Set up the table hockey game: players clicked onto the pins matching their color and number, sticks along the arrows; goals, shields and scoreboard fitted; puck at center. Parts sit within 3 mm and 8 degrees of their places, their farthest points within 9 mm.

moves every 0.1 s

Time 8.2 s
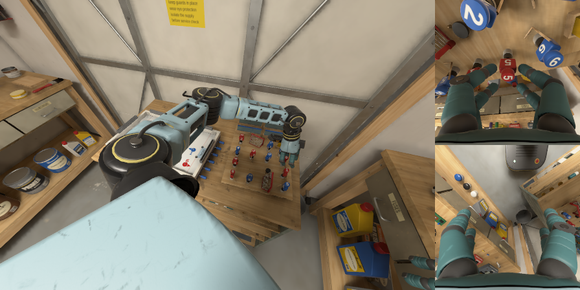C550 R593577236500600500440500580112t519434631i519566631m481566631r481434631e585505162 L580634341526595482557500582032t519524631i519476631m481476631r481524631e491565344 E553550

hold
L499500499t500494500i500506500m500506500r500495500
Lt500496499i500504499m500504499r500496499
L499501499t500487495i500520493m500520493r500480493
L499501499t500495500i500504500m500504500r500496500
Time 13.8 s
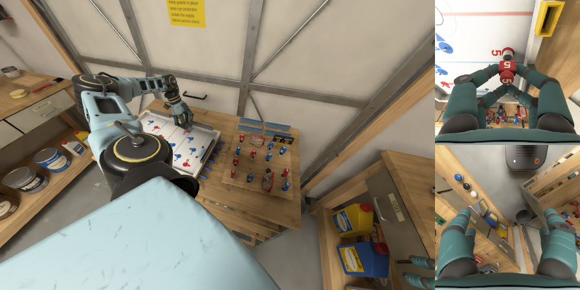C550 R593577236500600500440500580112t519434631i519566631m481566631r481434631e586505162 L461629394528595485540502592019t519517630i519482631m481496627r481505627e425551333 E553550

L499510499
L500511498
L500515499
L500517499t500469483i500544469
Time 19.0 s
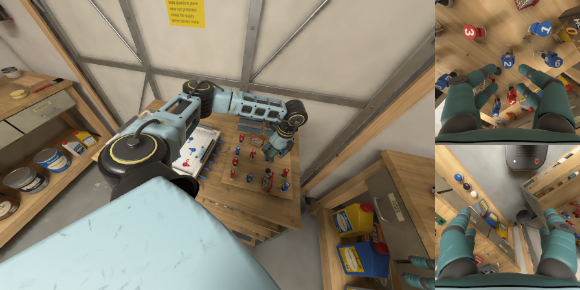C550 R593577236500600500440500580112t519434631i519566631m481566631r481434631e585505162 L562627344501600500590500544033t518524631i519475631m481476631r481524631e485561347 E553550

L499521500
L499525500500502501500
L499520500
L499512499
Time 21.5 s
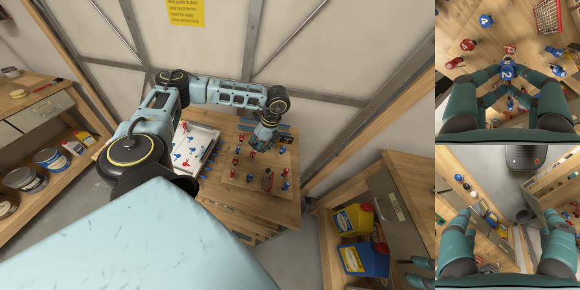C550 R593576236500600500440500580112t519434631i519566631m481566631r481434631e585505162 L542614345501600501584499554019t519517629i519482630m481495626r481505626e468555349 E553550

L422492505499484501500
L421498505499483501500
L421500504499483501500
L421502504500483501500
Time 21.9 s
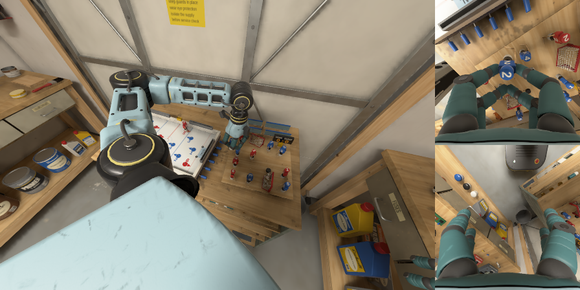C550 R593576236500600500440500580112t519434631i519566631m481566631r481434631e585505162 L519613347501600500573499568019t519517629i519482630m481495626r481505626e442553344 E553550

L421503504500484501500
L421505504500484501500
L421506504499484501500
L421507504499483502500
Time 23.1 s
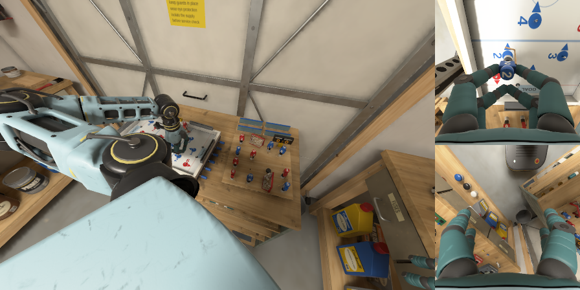C550 R593577237500600500440500580112t519434631i519566631m481566631r481434631e586505162 L459626350500600500538500592019t518517629i519482630m481495626r481505626e405544303 E553550

hold
hold
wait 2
L501499499
L501499498
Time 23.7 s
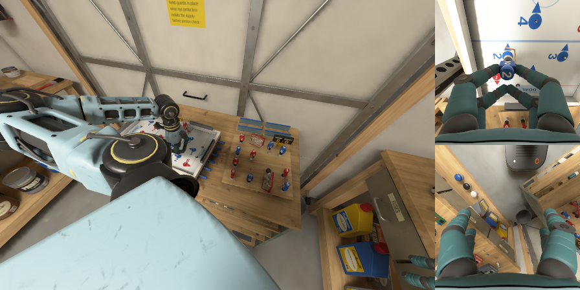C550 R593577237500600500440500580112t519434631i519566631m481566631r481434631e586505162 L459626350500600500538500592019t518517629i519482630m481495626r481505626e405544303 E553550

hold
hold
hold
L500501500499499500500
L499502500498498501500
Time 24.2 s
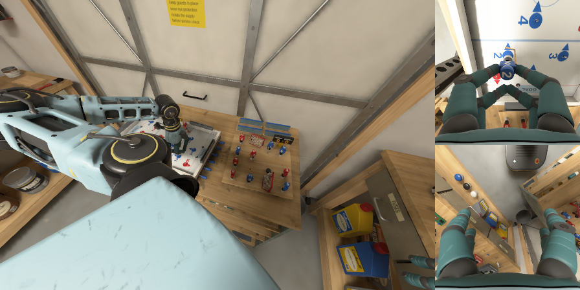C550 R593577237500600500440500580112t519434631i519566631m481566631r481434631e586505162 L459626350500600499538501593019t518517629i519482630m481495626r481505626e405544303 E553550

L499503501498498501500
hold
L500503500
L500505499
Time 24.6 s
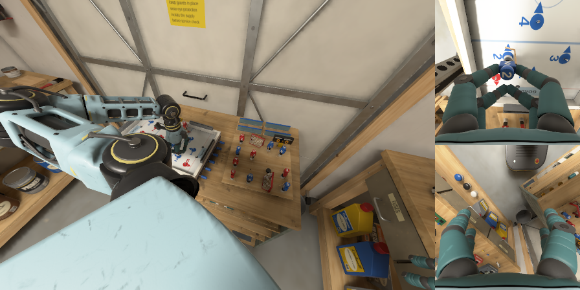C550 R593577237500600500440500580112t519434631i519566631m481566631r481434631e586505162 L459627350499600498536503593019t518517629i519482630m481495626r481505626e406544305 E553550

L500507498
L499508498
L500509499
L500510499
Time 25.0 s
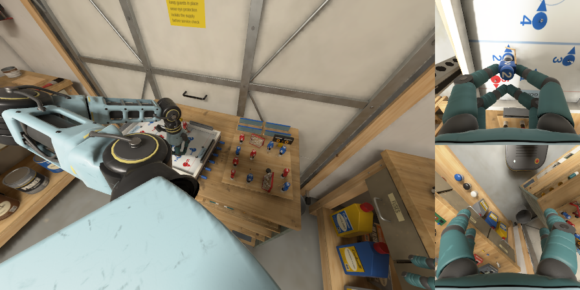C550 R593577237500600500440500580112t519434631i519566631m481566631r481434631e586505162 L459630350499600498536503593019t518517629i519482630m481495626r481505626e406544306 E553550

L500510499
L499511499
L499514499e502504505
L499517500e502507505
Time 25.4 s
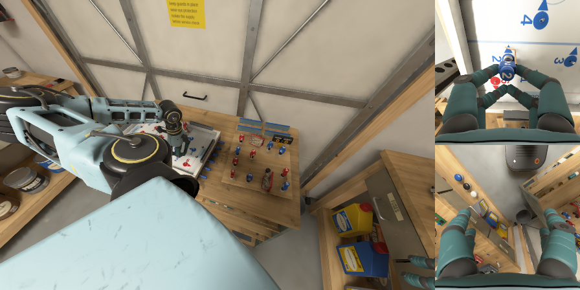C550 R593578237500600500440500580112t519434631i519566631m481566631r481434631e585505164 L458632351498600499536502593018t518517629i519483630m481495626r481505626e406545308 E553550

L499517500t501470484i500543470
L499515500498500499500
L499509500
L499503500
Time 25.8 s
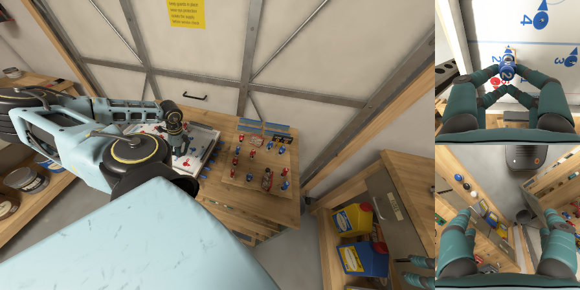C549 R593577237500600500440500580112t519434631i519566631m481566631r481434631e585505164 L458631352497600499537502593018t519517628i519482629m481495626r481505626e406545309 E553550

L499501500
hold
hold
hold
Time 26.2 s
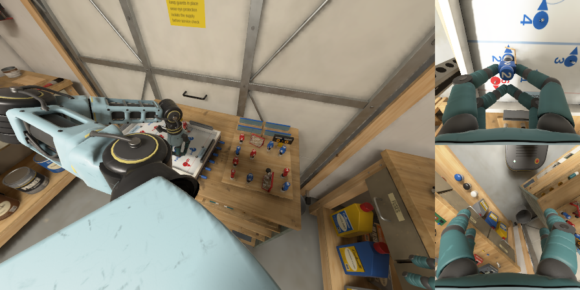C550 R593577237500600500440500580112t519434631i519566631m481566631r481434631e586505163 L459631351498600498537503593019t519517629i519482630m481495626r481505626e406545307 E553550

L499502499t500477490i500535480m500524484r500477484
L499501500t500492497i500513495m500509495r500491495
L499500500t500501500i500499500m500499500r500501500
L499497500t500503500i500497500m500497500r500503500
L501488499t500504500i500496500m500496500r500504500
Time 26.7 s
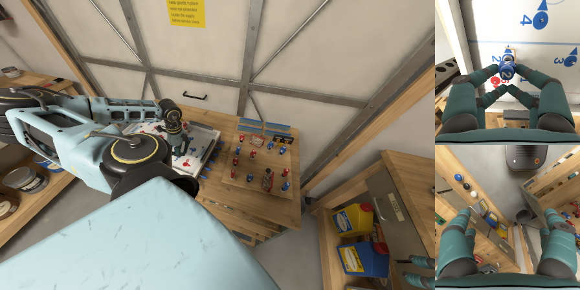C550 R593577237500600500440500580112t519434631i519566631m481566631r481434631e586505162 L459631351498600497537503593022t519519629i519480630m481493627r481506626e406545307 E553550

L506477499
L523470500500502500500t500501500
L542469500501504499500t500499500m500496501r500504501e510506523
L561478502501506499500t500500501i500500501m500490503r500510503e520511542
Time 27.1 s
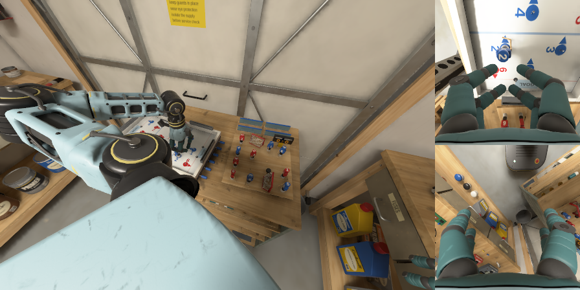C550 R593577237500600500440500580112t519434631i519566631m481566631r481434631e586505163 L465622351499600498538503592028t519521629i519477630m481490627r481510626e407545309 E553550

L573487503501507499500t500502502i500499501m500488504r500512504e533514556
L579497503500508499500t500503502m500489504r500511504
L581502503501508499500m500493502r500508502
L581506502501508499500m500496501
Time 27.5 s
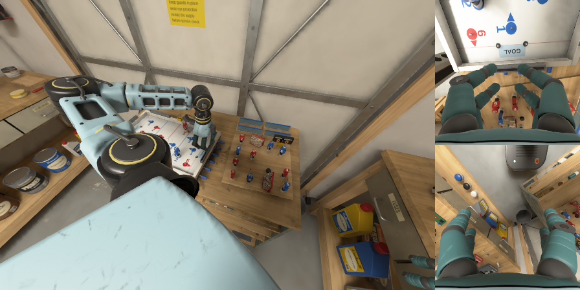C550 R593577237500600500440500580112t519434631i519566631m481566631r481434631e586505162 L491620352499600498546502589031t519524631i519476631m481478631r481521630e420549328 E553550

L580508502501507499500t500501500m500497500
L579510501501507498500
L574512501502507498500
L560513501502506498500e558508522
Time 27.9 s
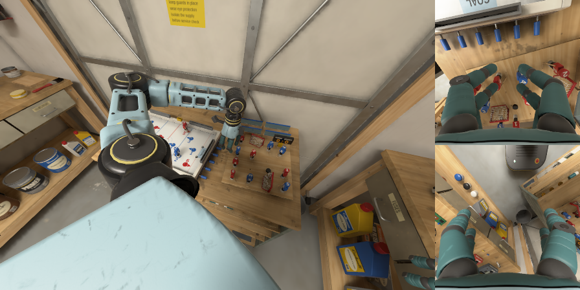C550 R593577236500600500440500580112t519434631i519566631m481566631r481434631e585505162 L517623354499600499554501584032t519524631i519476631m481476631r481524631e443554344 E553550

L543513501501504499500e542506513
L524509501501502499500
L510504500
hold
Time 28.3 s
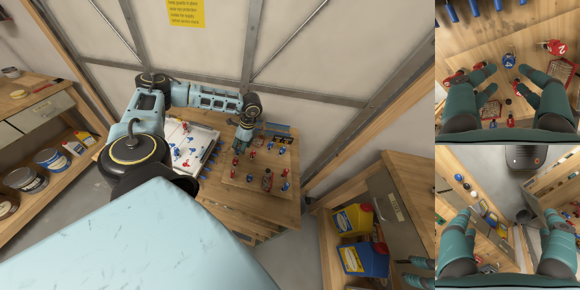C550 R593577236500600500440500580112t519434631i519566631m481566631r481434631e585505162 L529627354500600500557500582032t519524631i519476631m481475631r481524631e454556347 E553550

hold
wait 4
L499500499
hold
hold
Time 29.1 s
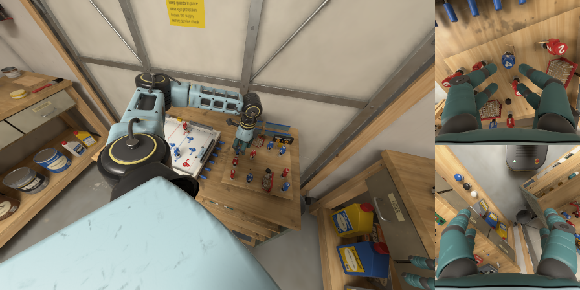C550 R593577236500600500440500580112t519434631i519566631m481566631r481434631e585505162 L529627354500600500557500582032t519524631i519476631m481475631r481524631e454556347 E553550

L499511500500501500500
L499521501
L499525500
L499520500
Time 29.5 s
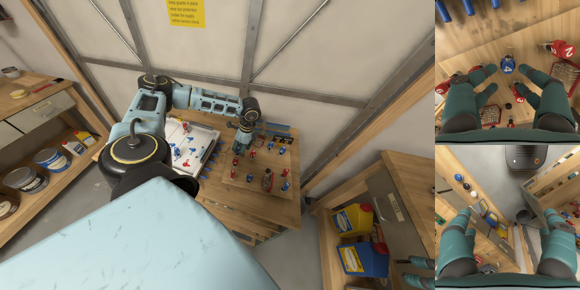C550 R593577236500600500440500580112t519434631i519566631m481566631r481434631e585505162 L529632355500600500557500582032t519524631i519476631m481475631r481524631e455558348 E553550

L499512499
hold
hold
hold
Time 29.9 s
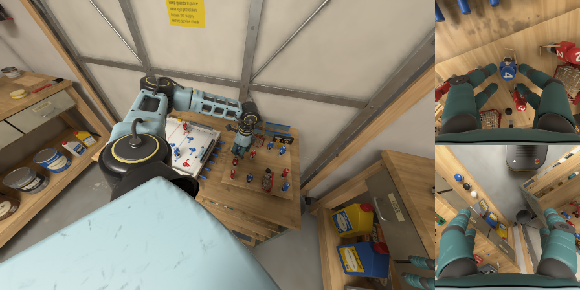C550 R593577236500600500440500580112t519434631i519566631m481566631r481434631e585505162 L529635355500600500557500582032t519524631i519476631m481475631r481524631e455559348 E553550

L500500499t500495500i500506500m500505500r500495500
Lt500489500i500511500m500511500r500489500
L500501499t500496499i500504499m500504499r500496499
L499501499t500488496i500519493m500519493r500481493
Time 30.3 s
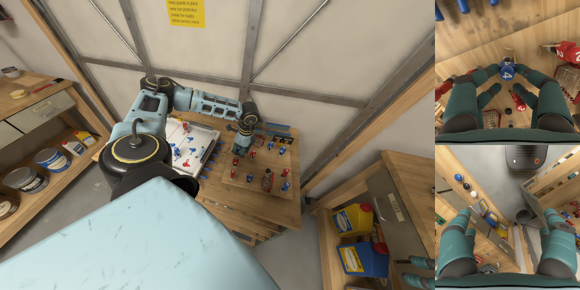C550 R593577236500600500440500580112t519434631i519566631m481566631r481434631e585505162 L529636355500600500557500582023t519519631i519480631m481482630r481517630e456559348 E553550

L499502499t500478489i500535480m500532482r500469482
Lt500470483i500544469m500540472r500461472
Li500542470m500529479r500472479
L499498499t500470484i500544469m500529479r500471479
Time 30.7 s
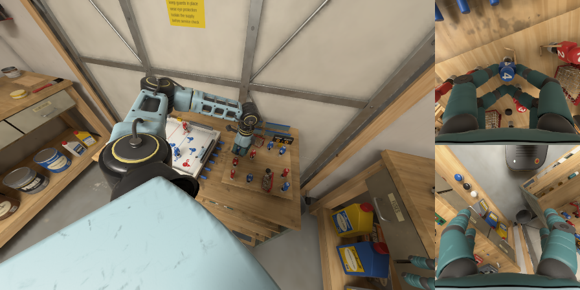C550 R593577236500600500440500580112t519434631i519566631m481566631r481434631e585505162 L529636355500600500557500582019t519517629i519482630m481495625r481505625e456559348 E553550

L499491499
L499482500
L498472500
L493465500
